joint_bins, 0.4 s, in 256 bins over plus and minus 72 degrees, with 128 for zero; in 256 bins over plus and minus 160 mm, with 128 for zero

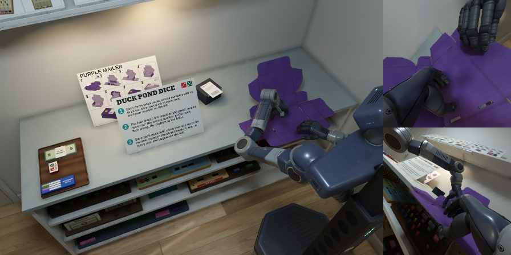R joints 77 -49 -35 124 57 -84 -97, 381 -67 25, 57 41 -71, 58 42 70, 31, tips 18 21 125, 21 67 126, 4 67 125, -13 68 121, -27 70 109. L joints 15 61 -62 71 73 -74 -47, 533 -22 20, 10 4 -99, -4 100 3, 50, tips 15 -14 124, 21 -78 126, 4 -79 126, -13 -80 121, -28 -82 109. Torso joints 483. Base. Camera -342 815 1290, 60 -22 -77, -36 -93 -1

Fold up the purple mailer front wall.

131 131 117 133 125 129 140 45 126 131 127 128 128 128 128 128 128 128 128 128 128 128 128 128 128 128 128 128 128 128 142 128 128 128 128 126 127 128 128 128 128 128 128 128 128 128 128 128 128 128
